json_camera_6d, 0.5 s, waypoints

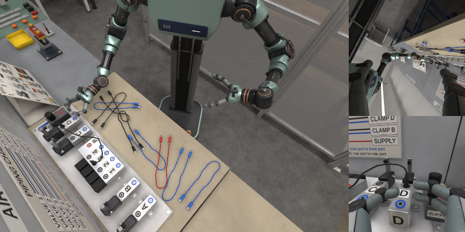R -549 -20 999, -55 75 -37, -84 -50 21, 24, tips 0 -21 130, 12 20 131, -12 20 130. L 176 -122 909, -84 -20 50, -31 94 -14, 126, tips 0 75 145, 12 -74 147, -12 -74 147. Base. Camera 1780, 2 -51 -86
{"right": {"position": [-0.549, -0.020, 0.999], "rotation": [0.029, -0.427, -0.904, -0.837, -0.505, 0.212], "gripper": 0.024, "thumb": [0.000, -0.021, 0.130], "index": [0.012, 0.020, 0.131], "middle": [-0.012, 0.020, 0.130]}, "left": {"position": [0.176, -0.122, 0.909], "rotation": [0.441, 0.275, 0.855, -0.310, 0.940, -0.142], "gripper": 0.126, "thumb": [0.000, 0.075, 0.145], "index": [0.012, -0.074, 0.147], "middle": [-0.012, -0.074, 0.147]}, "base": [0.000, 0.000, 0.000]}

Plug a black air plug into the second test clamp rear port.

{"right": {"position": [-0.517, -0.069, 1.006], "rotation": [0.292, -0.374, -0.880, -0.822, -0.569, -0.030], "gripper": 0.025, "thumb": [0.000, -0.022, 0.129], "index": [0.012, 0.020, 0.131], "middle": [-0.012, 0.020, 0.130]}, "left": {"position": [0.176, -0.122, 0.909], "rotation": [0.440, 0.275, 0.855, -0.310, 0.940, -0.142], "gripper": 0.126, "thumb": [0.000, 0.075, 0.145], "index": [0.012, -0.074, 0.147], "middle": [-0.012, -0.074, 0.147]}, "base": [0.000, 0.000, 0.000]}
